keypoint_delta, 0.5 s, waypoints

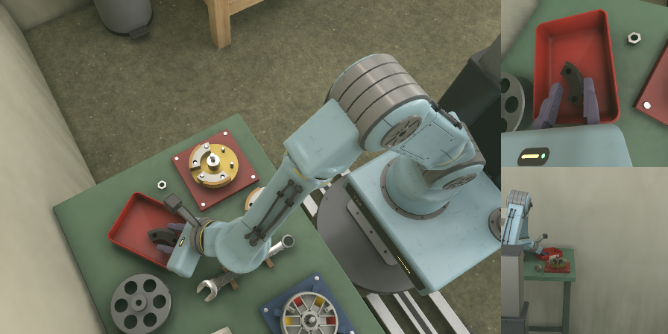R -150 845 226, -74 61 28, 37 1 93, 34. Camera 1692, 0 92 39, 100 -1 0

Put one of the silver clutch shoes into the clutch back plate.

R505466504503504502508508500
